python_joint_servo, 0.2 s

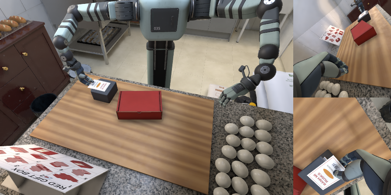R joints 105 104 59 99 67 -21 14, 300 -430 842, 28 86 -42, -13 -40 -91, 18, tips 13 23 104, 17 53 105, 3 54 105, -11 50 102. L joints 117 52 38 85 15 -42 -100, 531 253 932, -3 -16 -99, -39 91 -14, 0, tips 12 -37 104, 18 -45 105, 3 -42 105, -10 -42 102. Torso joints 734. Base. Camera 1021 -71 1514, -67 -3 -75, -2 100 -2
right.servo_j([1.838, 1.813, 1.024, 1.730, 1.175, -0.367, 0.249])
right.gripper.move(0.018)
right.move_thumb(0.013, 0.023, 0.104)
right.move_index(0.017, 0.053, 0.105)
right.move_middle(0.003, 0.054, 0.105)
right.move_ring(-0.011, 0.050, 0.102)
left.servo_j([2.034, 0.903, 0.665, 1.485, 0.263, -0.736, -1.747])
left.gripper.move(0.000)
left.move_thumb(0.012, -0.037, 0.104)
left.move_index(0.018, -0.045, 0.105)
left.move_middle(0.003, -0.042, 0.105)
left.move_ring(-0.010, -0.042, 0.102)
torso.move(0.734)
base.move(0.000, 0.000, 0.000)

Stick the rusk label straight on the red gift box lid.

right.servo_j([1.838, 1.812, 1.026, 1.734, 1.176, -0.362, 0.252])
right.gripper.move(0.011)
right.move_thumb(0.013, 0.026, 0.104)
right.move_index(0.017, 0.049, 0.105)
right.move_middle(0.003, 0.050, 0.105)
right.move_ring(-0.011, 0.044, 0.102)
left.move_thumb(0.013, -0.041, 0.103)
left.move_index(0.018, -0.042, 0.105)
left.move_middle(0.004, -0.040, 0.104)
left.move_ring(-0.010, -0.043, 0.102)
